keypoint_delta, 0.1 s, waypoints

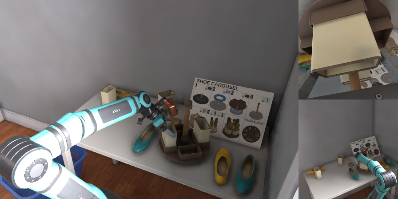R 104 774 966, 66 74 12, -17 0 98, 110. Camera 925, 0 53 85, 100 0 0

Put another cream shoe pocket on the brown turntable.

R488453502501498499501500499
